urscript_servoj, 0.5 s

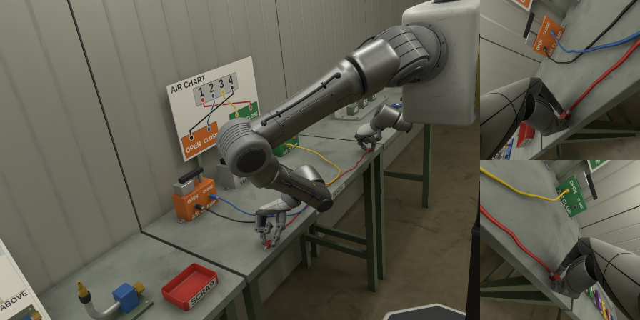R joints 31 68 -95 116 -11 -74 94, 451 -401 19, 2 -43 -90, 100 -2 3, 5, tips 16 35 134, 17 63 136, 7 47 80, -11 43 71. L joints 50 60 -118 120 0 -87 113, 438 355 19, -3 44 -90, -99 -15 -4, 3, tips 16 -37 135, 17 -65 136, 7 -47 80, -11 -44 72. Torso joints 889. Base. Camera -227 1085 720, 65 -65 -39, -75 -64 -16
servoj([0.5486, 1.1898, -1.6503, 2.0257, -0.1896, -1.2894, 1.6351]) # right
rq_move(244) # right
set_thumb([0.016, 0.035, 0.134]) # right
set_index([0.017, 0.063, 0.136]) # right
set_middle([0.007, 0.047, 0.080]) # right
set_ring([-0.011, 0.043, 0.071]) # right
servoj([0.8795, 1.0410, -2.0588, 2.0935, -0.0051, -1.5256, 1.9712]) # left
rq_move(248) # left
set_thumb([0.016, -0.037, 0.135]) # left
set_index([0.017, -0.065, 0.136]) # left
set_middle([0.007, -0.047, 0.080]) # left
set_ring([-0.011, -0.044, 0.072]) # left
set_torso([0.889])
set_base([0.000, 0.000, 0.0000])

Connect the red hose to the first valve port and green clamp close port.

servoj([0.5477, 1.1891, -1.6503, 2.0236, -0.1902, -1.2881, 1.6357]) # right
rq_move(255) # right
set_thumb([0.021, 0.073, 0.116]) # right
set_index([0.024, 0.028, 0.116]) # right
set_middle([0.007, 0.048, 0.075]) # right
set_ring([-0.010, 0.043, 0.066]) # right
rq_move(255) # left
set_thumb([0.021, -0.075, 0.116]) # left
set_index([0.025, -0.028, 0.116]) # left
set_middle([0.007, -0.047, 0.075]) # left
set_ring([-0.011, -0.044, 0.066]) # left
